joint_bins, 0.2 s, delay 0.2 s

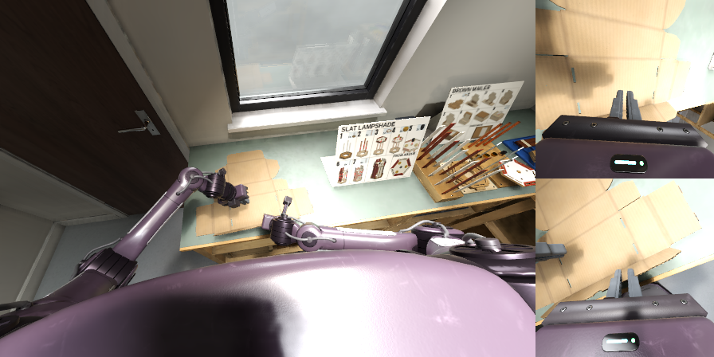R joints 17 40 -78 114 8 -72 93, 353 -73 89, 46 0 -89, -29 -94 -16, 10. L joints 23 25 -42 85 -65 -36 107, 452 40 86, 9 -41 -91, 1 -91 41, 6. Torso joints 912. Base. Head -8 58. Camera 123 -10 788, 52 -7 -85, -14 -99 0

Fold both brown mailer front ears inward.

98 133 159 136 132 134 154 99 101 140 138 154 151 114 155 95 128 128 128 128 128 128
